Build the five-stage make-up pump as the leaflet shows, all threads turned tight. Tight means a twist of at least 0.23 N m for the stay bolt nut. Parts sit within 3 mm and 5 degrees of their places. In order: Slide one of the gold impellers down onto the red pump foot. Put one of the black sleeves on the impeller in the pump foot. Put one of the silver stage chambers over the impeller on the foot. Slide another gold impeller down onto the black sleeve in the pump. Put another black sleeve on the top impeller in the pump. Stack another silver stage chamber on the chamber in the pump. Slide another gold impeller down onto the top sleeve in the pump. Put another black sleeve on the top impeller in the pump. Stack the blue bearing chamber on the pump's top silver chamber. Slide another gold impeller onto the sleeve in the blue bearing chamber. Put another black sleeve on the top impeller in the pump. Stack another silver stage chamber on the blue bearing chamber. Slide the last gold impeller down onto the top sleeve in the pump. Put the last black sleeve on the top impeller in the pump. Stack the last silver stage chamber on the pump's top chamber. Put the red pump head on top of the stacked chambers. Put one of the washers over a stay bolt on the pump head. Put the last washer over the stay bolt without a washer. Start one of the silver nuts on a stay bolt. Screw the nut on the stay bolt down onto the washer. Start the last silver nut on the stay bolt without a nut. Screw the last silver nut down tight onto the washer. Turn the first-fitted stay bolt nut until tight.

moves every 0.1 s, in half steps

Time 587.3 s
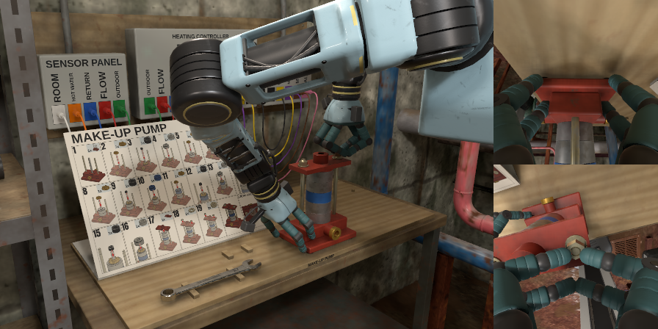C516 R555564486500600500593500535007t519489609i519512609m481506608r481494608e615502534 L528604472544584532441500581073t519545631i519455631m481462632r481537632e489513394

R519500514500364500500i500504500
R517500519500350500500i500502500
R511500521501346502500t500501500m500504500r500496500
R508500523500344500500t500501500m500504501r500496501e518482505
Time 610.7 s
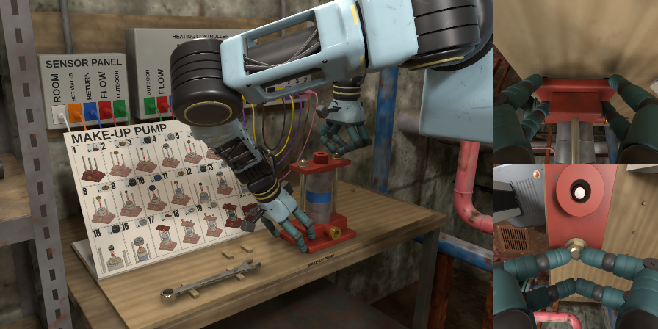C516 R557565493500600500445500584008t519488608i519512608m481505607r481494607e621500535 L528604472544584532441500581073t519545631i519455631m481463632r481537633e489513394

R507502475499656498500e488510497
R502502475499656498500
R496502476500658500500
R490502476500656500500
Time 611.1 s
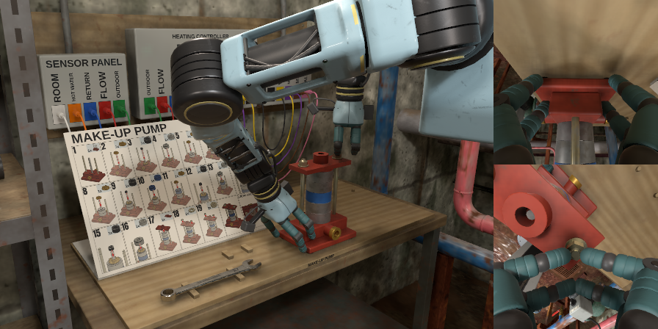C516 R558565489500600500531500595008t519488608i519512608m481505607r481494607e619502535 L528604472544584532441500581073t519545631i519455631m481463632r481537633e489513394

R487502480500656500500
R484502483500648500500
R487502490499608498500e480510494
Re488502497
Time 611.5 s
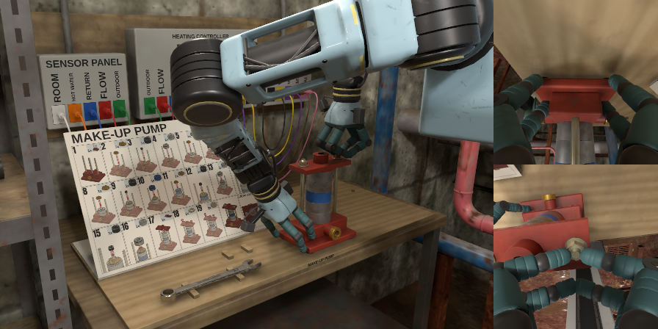C516 R555565486500600500591500542007t519488608i519512608m481505607r481494607e615505534 L528604472544584532441500581073t519545631i519455631m481463632r481537633e489513394

hold
hold
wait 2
Rt500503498i500495497m500497498r500503498
R502500499500490500500t500499500i500500501m500499500r500499500
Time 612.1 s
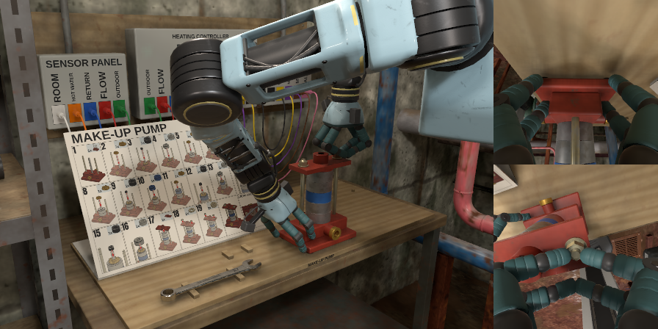C516 R555565486501600500594499533007t519488608i519512608m481505607r481494607e614504534 L528604472544584532441500581073t519545631i519455631m481463632r481537633e489513394

R510500502500450500500t500498500i500502500m500502500r500498500
R515500509500402500500t500496500i500504500m500503500r500497500
R519500514498364501500t500499500
R517500519498348501500i500502500m500503500r500497500
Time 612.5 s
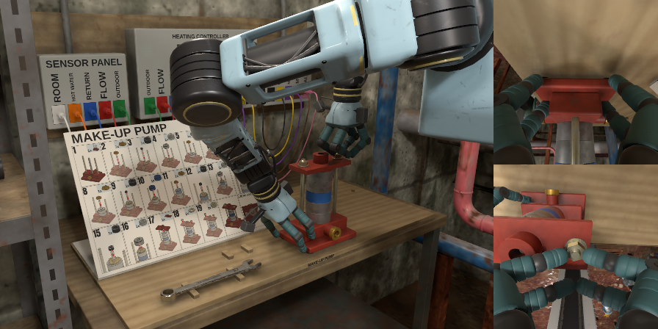C516 R556565487501600500579499562012t519486608i519514608m481507608r481491608e616503534 L528604472544584532441500581073t519545631i519455631m481462632r481537633e489513394

R513500520500344500500t500501500i500499500m500506500r500495500
R508500523500344500500t500500501m500506501r500496501e518484505
R503500523500344500500t500499501r500497501e513480505
R497498523500344500500
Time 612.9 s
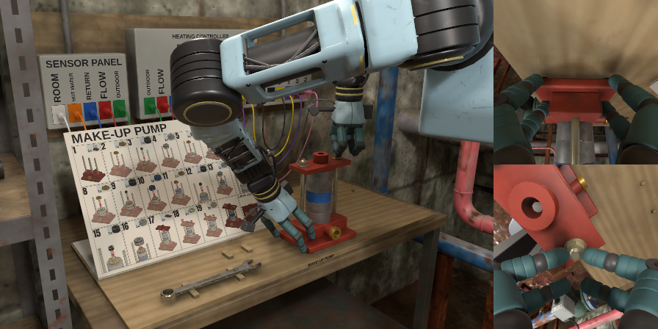C516 R558565491500600500490500599012t519486609i519514608m481513608r481487608e620501535 L528604472544584532441500581073t519545631i519455631m481462632r481537633e489513394

R492500521500344500500
R486498517500344500500
R482500514500344500500i500500501
R480500509500344500500
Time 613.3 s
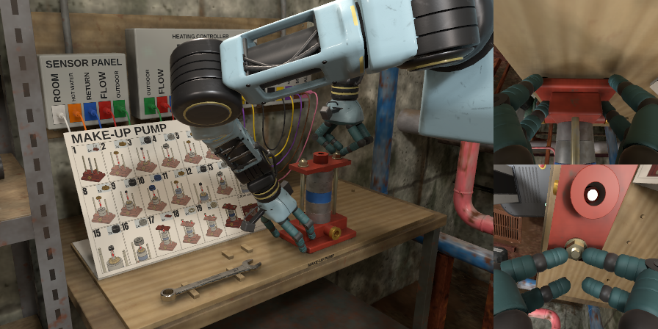C516 R556565495501600500416501554012t519485609i519514609m481514609r481487608e619499535 L528604472544584532441500581073t519545631i519455631m481462632r481537633e489513394

R478500505500344500500
R478498501500352500500i500501500e480488498
R486498497500394500500
R492500497500442500500
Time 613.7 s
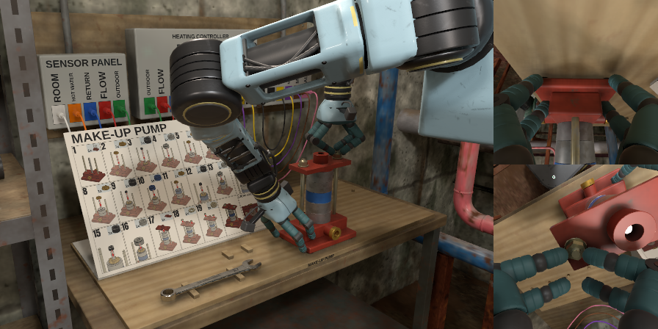C516 R552565495501600500403501475013t519485609i519515609m481514609r481486608e616497535 L528604472544584532441500581073t519545631i519455631m481462632r481537633e489513394

hold
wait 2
Rr500499501
hold
Rt500505500i500495500m500495500r500504500
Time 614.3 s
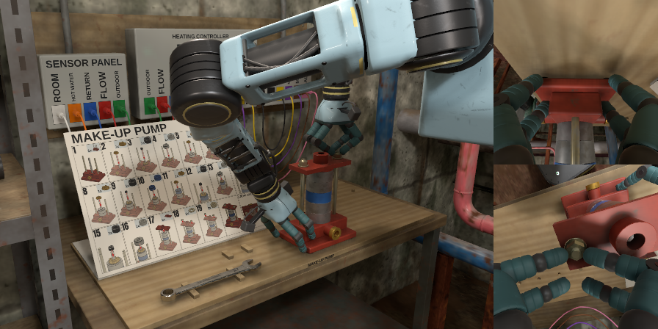C516 R552565495501600500406501466013t519485609i519515609m481514609r481486609e616497535 L528604472544584532441500581073t519545631i519455631m481462632r481537633e489513394

Rr500505500
Rt500505500i500495500r500505500
R502500499501502502500t500499500i500501500m500495500r500505500
R502504499500504500500m500495500r500505500
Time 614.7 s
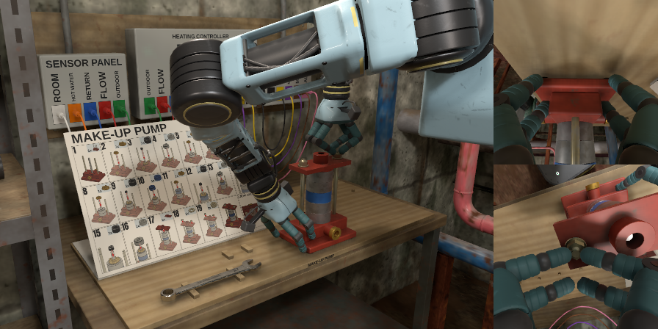C516 R552565495500600500406500466008t519488609i519512609m481508609r481492609e616497535 L528604472544584532441500581073t519545631i519455631m481463632r481537633e489513394

Rr500505500
R504502498500512500500t500502499i500497499m500499499r500501499
R511500500500552500500t500504498i500495497m500498497r500502497
R520500500500598500500i500495498
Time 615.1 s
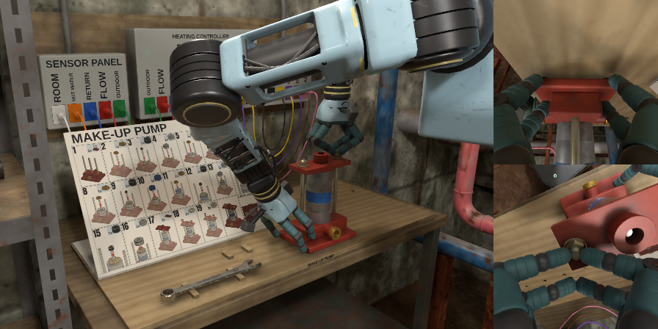C516 R553565495500600500402500481008t519488609i519512608m481507608r481493608e616497535 L528604472544584532441500581073t519545631i519455631m481462632r481537633e489513394

R525502498500636500500
R525502493500650500500t500504498i500494497m500497498r500503498
R525502487502656499500m500497498r500503498
R523502483502656499500t500505497i500493496r500504497e509508500
